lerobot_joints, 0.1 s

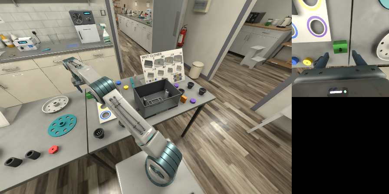R joints -26 55 -6 41 2 77 21, 715 283 937, 14 0 -99, -4 100 0, 76. Torso joints 417. Base. Camera -3 116 1431, 64 -30 -71, -42 -91 0
{"j1.pos": -26.3, "j2.pos": 54.9, "j3.pos": -5.6, "j4.pos": 40.9, "j5.pos": 1.6, "j6.pos": 76.7, "j7.pos": 20.7, "grip.pos": 69, "t1.pos": 416.9, "forward.pos": 0.0, "left.pos": 0.0, "turn_left.pos": 0.0}

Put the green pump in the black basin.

{"j1.pos": -26.4, "j2.pos": 55.0, "j3.pos": -5.6, "j4.pos": 41.8, "j5.pos": 1.6, "j6.pos": 75.8, "j7.pos": 20.8, "grip.pos": 69, "t1.pos": 416.9, "forward.pos": -0.1, "left.pos": 0.0, "turn_left.pos": 0.0}
